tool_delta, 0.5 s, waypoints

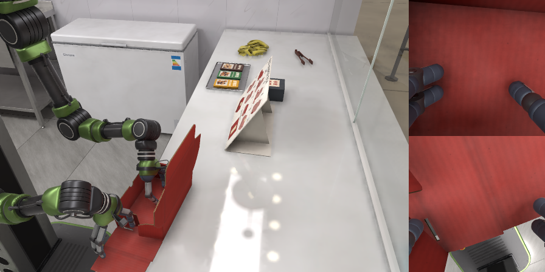R -278 823 600, 6 100 -6, -59 -1 -81, 109, tips 0 -64 146, 12 63 147, -12 63 146. L -166 840 799, 27 96 -6, -33 4 -94, 65, tips 0 41 145, 12 -41 146, -12 -41 146. Base. Camera 1661, -1 60 80, 100 1 0

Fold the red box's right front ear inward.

R467462495499492492501t500499500i500500500m500500500 L496499510501500500504t500504501i500500500m500500502
